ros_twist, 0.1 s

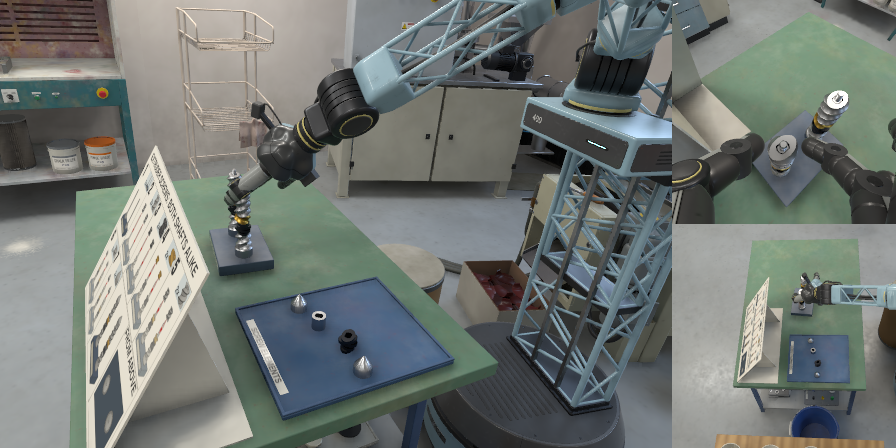R 898 92 170, 56 -44 -70, -61 -79 0, 38, tips 0 -33 176, 30 108 169, 0 29 179, -30 109 169. Camera 948 927 532, -24 -86 -46, -97 24 6

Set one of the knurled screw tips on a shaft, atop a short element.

twist: {linear: {x: 0.000, y: 0.000, z: 0.000}, angular: {x: 0.00, y: 0.00, z: 0.00}}
gripper: {position: 0.042}
thumb: {thumb_x: 0.000, thumb_y: 0.000, thumb_z: 0.000}
index: {index_x: 0.000, index_y: 0.021, index_z: -0.016}
middle: {middle_x: 0.000, middle_y: 0.000, middle_z: 0.000}
ring: {ring_x: 0.000, ring_y: 0.021, ring_z: -0.021}
